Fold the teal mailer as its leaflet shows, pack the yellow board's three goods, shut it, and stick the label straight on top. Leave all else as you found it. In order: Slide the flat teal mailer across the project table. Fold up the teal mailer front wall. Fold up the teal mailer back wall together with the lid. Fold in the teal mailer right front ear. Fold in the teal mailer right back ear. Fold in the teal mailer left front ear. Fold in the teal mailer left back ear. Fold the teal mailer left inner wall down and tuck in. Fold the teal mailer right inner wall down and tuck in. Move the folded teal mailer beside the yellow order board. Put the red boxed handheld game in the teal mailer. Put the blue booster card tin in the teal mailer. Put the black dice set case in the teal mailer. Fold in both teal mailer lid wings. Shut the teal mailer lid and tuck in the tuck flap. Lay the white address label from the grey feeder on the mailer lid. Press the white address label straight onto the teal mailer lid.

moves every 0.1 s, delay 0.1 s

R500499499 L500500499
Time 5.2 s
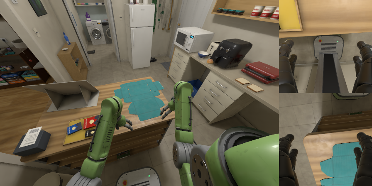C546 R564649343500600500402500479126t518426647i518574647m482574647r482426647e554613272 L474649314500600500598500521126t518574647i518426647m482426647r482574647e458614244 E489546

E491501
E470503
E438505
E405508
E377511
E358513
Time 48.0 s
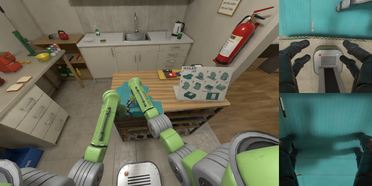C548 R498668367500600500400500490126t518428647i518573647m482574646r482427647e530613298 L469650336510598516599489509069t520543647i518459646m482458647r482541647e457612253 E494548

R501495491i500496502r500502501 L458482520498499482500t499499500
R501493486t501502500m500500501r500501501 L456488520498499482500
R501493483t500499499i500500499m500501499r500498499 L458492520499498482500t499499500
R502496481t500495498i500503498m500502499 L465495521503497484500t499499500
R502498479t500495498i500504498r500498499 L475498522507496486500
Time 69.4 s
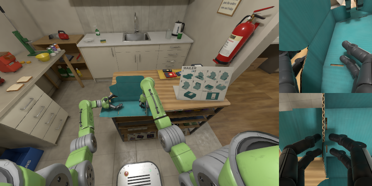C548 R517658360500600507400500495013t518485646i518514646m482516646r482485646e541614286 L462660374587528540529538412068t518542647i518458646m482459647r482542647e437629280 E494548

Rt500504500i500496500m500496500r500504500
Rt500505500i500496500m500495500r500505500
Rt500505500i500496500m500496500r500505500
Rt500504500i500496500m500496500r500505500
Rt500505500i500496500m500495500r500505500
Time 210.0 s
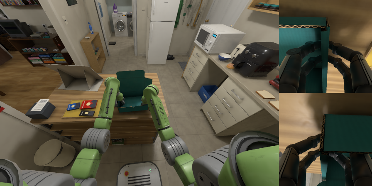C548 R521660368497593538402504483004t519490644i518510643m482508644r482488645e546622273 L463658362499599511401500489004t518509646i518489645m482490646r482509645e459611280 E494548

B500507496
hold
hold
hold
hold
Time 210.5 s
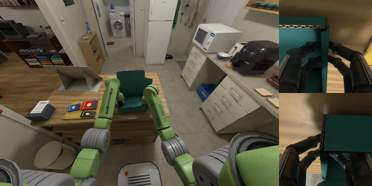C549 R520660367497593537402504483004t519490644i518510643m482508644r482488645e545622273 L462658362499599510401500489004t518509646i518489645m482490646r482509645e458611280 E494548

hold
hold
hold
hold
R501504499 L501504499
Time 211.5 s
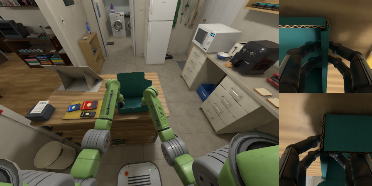C548 R520665367497593537402504483004t519490644i518510643m482508644r482488645e546624272 L463663362499599510401500489004t518509645i518489645m482490646r482509646e458613279 E494548

R500503498
hold
hold
hold
hold
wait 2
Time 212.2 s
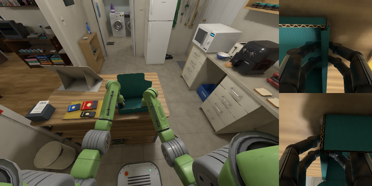C548 R520666367497593538402504483004t519490644i518510643m482508644r482488645e546624272 L463664362499599511401500489004t518509646i518489645m482490646r482509645e458614279 E494548

L500499498
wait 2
Lt501486493i499518491m499528483r499479489
Li499518492m499523488r499480490
Lt500501500i499504499m499513494r499494498
Lt500534506i499468507m499474506r499530506
Lt500569498i500430498m500431498r500572497
Lt500579484i500422488m500414484r500579489
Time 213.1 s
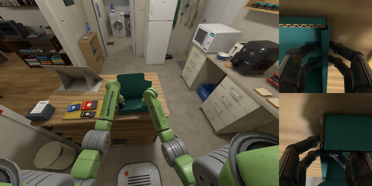C548 R520666367497593538402504483004t519490644i518510643m482508644r482488645e546624272 L463664362499599511401500489039t519528651i518474650m482479650r482523650e458614279 E494548

Lt500554479i500445481r500564477
Lt500527483i500470483m500467482
Lt500511491i500484489m500486490r500515489
hold
Li500497497r500502498
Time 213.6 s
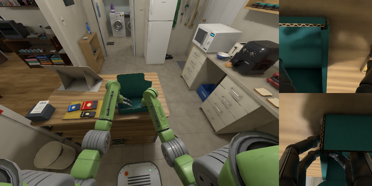C548 R520666367497593538402504483004t519490644i518510643m482508644r482488645e546624272 L463664362499599511401500489126t519598631i518399631m482399630r482601630e458614279 E494548

hold
Rt500508496i500486493m500481490
Rt500504498i500493497m500490496r500511495 L500485499
Rt500499500i500500501m500499500r500500501 L498462499500501500500m500501500r500499500
Ri500501500m500501500r500499500 L490453498499505500500t500494505i500507504m500507504r500493504
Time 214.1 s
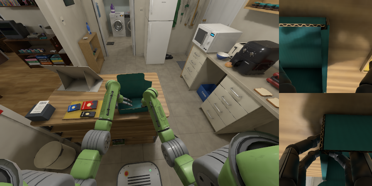C548 R520666367497593538402504483005t519489644i518511643m482508644r482488645e546624272 L463660362499599511401500489126t519601627i518398629m482398629r482602629e458611279 E494548

Rt500499500i500502500m500502500r500499500 L478460497497510500500t500488510i500513508m500513508r500488508
Rt500498500r500499500 L467474496495514501500i500513508m500513509r500487509
Rt500497500i500503500m500503500r500497500 L460486495495517501500t500489509i500512508m500512508r500488508
Rt500489501i500511501m500514501r500489500 L458494495495518501500t500487508i500511507m500511507r500490506
Rt500484502i500519502m500519501r500484500 L459498495495519501500t499487508i500512508m500513508r500488507
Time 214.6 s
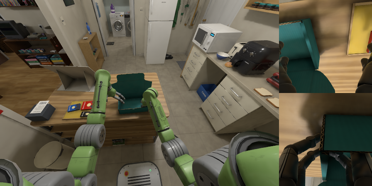C548 R520666367497593537402504483012t519486644i518514644m482512645r482485646e546624272 L448645360500600505401500512126t519587639i518414639m482414639r482585640e452603283 E494548

R500491499t500486502i500522503r500487501 L464500497496519501500t499489506i500512507m500512507r500488506
R500479499i500520502m500509501r500492501 L470502500498519501500t500492503i500511504m500512504r500489504
R500470499i500507501m500504501 L474503501499519501500t500493501i500512502m500513502r500489502
R501468499t500498500i500498500r500498500 L477503502500520500500t500495500i500511500m500512500r500489500
R501468499t500499500i500494500 L478503502501520500500t500496500i500512500m500511500r500488500
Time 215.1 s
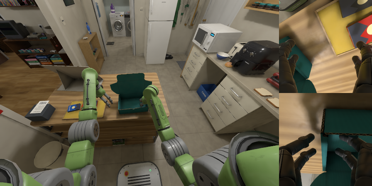C548 R520657367497593538402504483051t519470646i518537647m482530647r482470647e546621274 L431646360500600500411500546122t518570647i518432647m482434647r482568647e445603287 E494548

R501468499m500501500 L478503502501519501500t500495500i500511500m500509500r500489500
R509474500498501503500 L478504502500519501500t500490500i500505500m500504500r500495500
R523483500494501508500 L479504503500519501500t500490500i500504500m500503500r500497500
R534490500492501511500 L479504503501519500500t500497500i500503500r500497500
R537492500492502512500 L479503503501520500500t500498501i500512500m500511500r500488500
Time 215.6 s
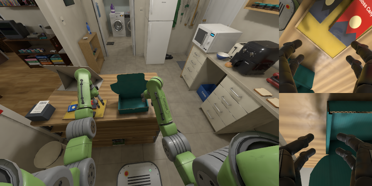C548 R526644367491594533401496484046t519469646i518531647m482531647r482469647e549614277 L419648362500600500433501574098t518558647i518444647m482444647r482556647e440606291 E494548

R537492500492502512500 L479503502501520501500t500500499i500501500m500501500r500499500
R537492499492502511500 L479504502500519501500t500497500i500501500m500502500r500499500
R527494499494501508500 L479504502500519501500t500497500i500495500m500496500r500505500
R512497499497501504500 L478504502501519500500t500498500
L478503502501520500500i500497500r500503500
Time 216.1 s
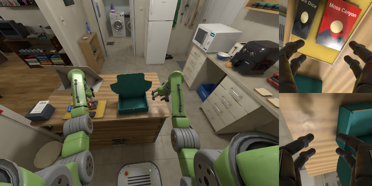C549 R542641367474594522404476488046t519469646i518531647m482531647r482469647e555609281 L407651363500600499463501593093t518556647i518447647m482447647r482553647e433607294 E494548

L478503502501520500500
L484502501501514501500
Re500499502 L493501500500506501500e496505504
hold
hold
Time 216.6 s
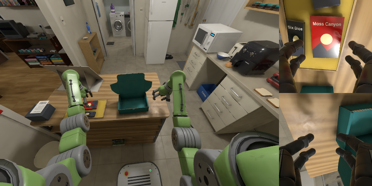C548 R542640367474594521404476489046t519469646i518531647m482531647r482469647e556608281 L399652364500600500487500599094t518555647i518445647m482446647r482555647e430608296 E494548

L501498499501500500500
hold
hold
R501499499
hold
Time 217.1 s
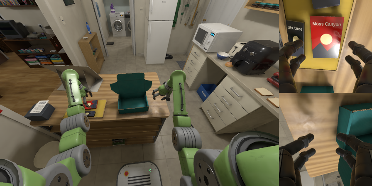C548 R542640367474594521404476489046t519469646i518531647m482531647r482469647e555608281 L399651364500600500487500599094t518555647i518445647m482446647r482555647e430608296 E494548

hold
L501500499
L501508499
L501518499
L501523499
L501522500
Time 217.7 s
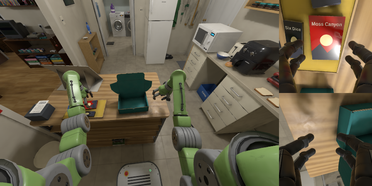C548 R542640367474594521404476489046t519469646i518531647m482531647r482469647e555607281 L399657364500600500487500599094t518555647i518445647m482446647r482555647e430611295 E494548

L501518499
L501514499e501501498
L501508498e501498498
Le501499499
hold
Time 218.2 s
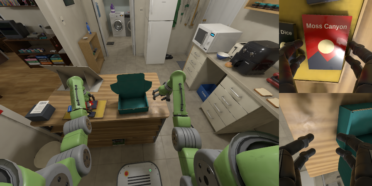C549 R542642367474594521404476489046t519469646i518531647m482531647r482469647e555608281 L400666364500600500487500599094t518555647i518445647m482446647r482555647e431614294 E494548

Lt500496500i500502500m500502500r500497500
Lt500493500i500505500m500504500r500495500
hold
Lt500499500i500505500m500504500r500495500
Lt500504500i500505500m500504500r500495500
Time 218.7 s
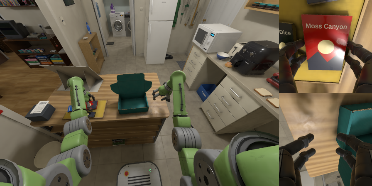C549 R542641367474594521404476489046t519469646i518531647m482531647r482469647e555608281 L400666364500600500487500599084t518550647i518449647m482449647r482552647e431614294 E494548

Li500505500m500504500r500495500
Li500499500m500504500r500499500
Lt500496500i500504500m500503500r500496500
Lt500490500i500512500m500511500r500487500
Lt500485500i500521499m500520499r500478499
Lt500485499i500523498m500522498r500476498
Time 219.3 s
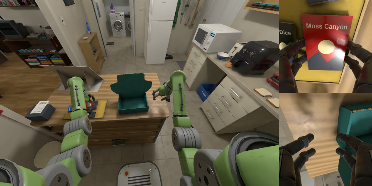C549 R542641367474594521404476489046t519469646i518531647m482531647r482469647e555608281 L400666364500600500487500599080t518549647i518453647m482453647r482549646e431614294 E494548

hold
L501498499
L501495499
L501489499
L501478499
L502468499500499500500
L504467498500496500500
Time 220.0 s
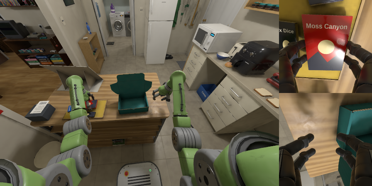C549 R542641367474594521404476489046t519469646i518531647m482531647r482469647e556608281 L400659364500600501486499599080t518549647i518453647m482453647r482549646e431611295 E494548

L508474497499492500500
L513483496499488500500
L517489497500485500500
L519494496500483500500
L519495496500482500500
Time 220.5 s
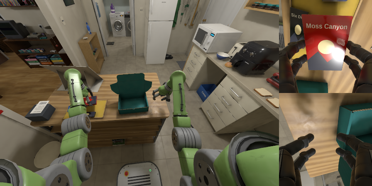C549 R542641367474594521404476489046t519469646i518531647m482531647r482469647e555608281 L406649364500600501467499594080t518549647i518453647m482453647r482549646e434607293 E494548

L519496495499481499500
L519495495499481499500
L519495495500482500500e509499496
L520495496500482500500e509500497
L519496496500482499500
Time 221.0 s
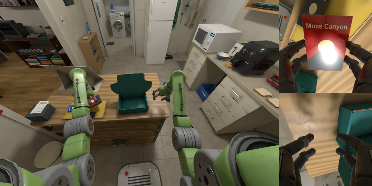C549 R542641367474594521404476489046t519469646i518531647m482531647r482469647e555608281 L416647362499600501437499578080t518549647i518453647m482453647r482549646e439606290 E494548

L519495496500482499500
L519496495499482500500
L519495496499481500500
L519495496500481500500
L519496495500482500500
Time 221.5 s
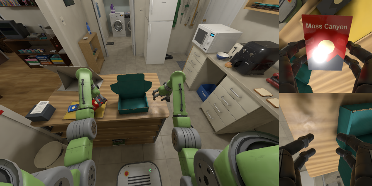C549 R542642367474594521404476489046t519469646i518531647m482531647r482469647e555608281 L426646360500600500415500552079t518549647i518453647m482453647r482549646e444604287 E494548

L519496495500482499500
L519495496500482499500
L520495496500482499500
L521496497500482500500
L525497498500484500500
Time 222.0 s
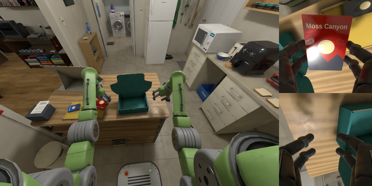C548 R542642367474594521404476489046t519469646i518531647m482531647r482469647e555608281 L436644359500600500402500521079t518549647i518453647m482453647r482549646e449601284 E494548

L531497500500486500500
L540498502500490499500
L546499505501492499500
L550500507501493500500
L552500507501494500500
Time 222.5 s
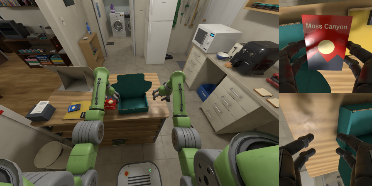C548 R542642367474594521404476489046t519469646i518531647m482531647r482469647e555608281 L455643361500600501400500500079t518549647i518453647m482453647r482549646e457599285 E494548

L553500507501495499500e521499509
L552500507502495499500
L552500507502494500500
L549499506501494500500
L531500503501497499500
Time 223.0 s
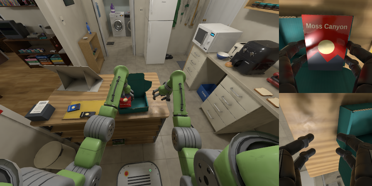C549 R542641367474594521404476489046t519469646i518531647m482531647r482469647e555608281 L483643365499600503401499489079t518549647i518453647m482453647r482549646e468595290 E494548

L511499501
R499499498
hold
hold
hold
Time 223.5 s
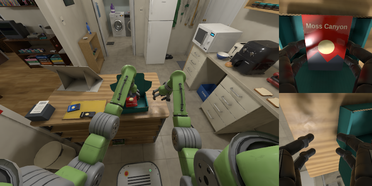C548 R542641367474594521404476489046t519469646i518531647m482531647r482469647e555608281 L489643366500600504401500487079t518549647i518453647m482453647r482549646e469595290 E494548

hold
L499499499
hold
hold
hold
L503509506
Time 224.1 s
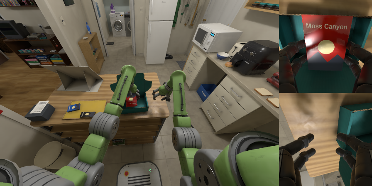C549 R542641367474594521404476489046t519469646i518531647m482531647r482469647e555608281 L488643366500600504401500487079t518549647i518453647m482453647r482549646e469595290 E494548

L506520512499500500500
L505529510
L502533504
L500536499
L499535498
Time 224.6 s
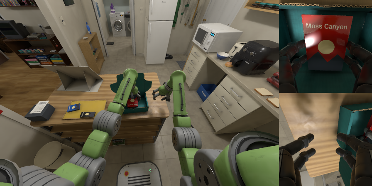C549 R542641367474594521404476489046t519469646i518531647m482531647r482469647e555608281 L490656370500600502401500487079t518549647i518453647m482453647r482549646e470601294 E494548

L499526498
L500515499t500490500i500517499m500516499r500483499
L500506499t500497500i500506500m500505500r500494500
Lt500501500i500499500m500499500r500501500
Lt500501500i500499500m500499500r500501500
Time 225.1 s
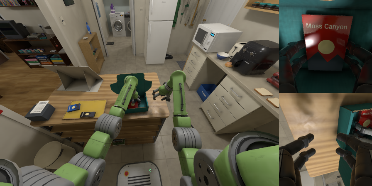C549 R542641367474594521404476489046t519469646i518531647m482531647r482469647e555608281 L490666370500600502401500487081t518550647i518453647m482452647r482549646e470605293 E494548

Lt500501500i500498500m500498500r500501500
Lt500502500i500498500m500498500r500502500
Lt500505500i500494500m500494500r500505500
Lt500506500i500493500m500493500r500506500
Lt500504500r500504500
